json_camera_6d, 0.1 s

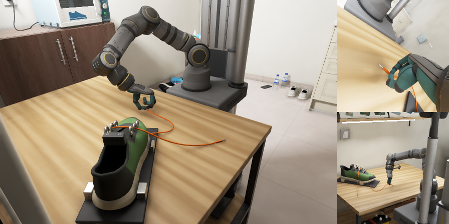R -76 -7 781, 11 89 44, 98 -17 9, 0, tips 15 32 91, 16 43 92, 6 38 52. Base. Camera 1193, -4 -87 -48
{"arm": {"position": [-0.076, -0.007, 0.781], "rotation": [-0.153, -0.422, 0.894, 0.982, -0.167, 0.089], "gripper": 0.000, "thumb": [0.015, 0.032, 0.091], "index": [0.016, 0.043, 0.092], "middle": [0.006, 0.038, 0.052]}, "base": [0.000, 0.000, 0.000]}

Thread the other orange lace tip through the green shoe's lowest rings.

{"arm": {"position": [-0.089, 0.004, 0.753], "rotation": [0.145, -0.399, 0.905, 0.983, -0.044, -0.177], "gripper": 0.000, "thumb": [0.017, 0.049, 0.081], "index": [0.019, 0.028, 0.080], "middle": [0.006, 0.038, 0.053]}, "base": [0.000, 0.000, 0.000]}
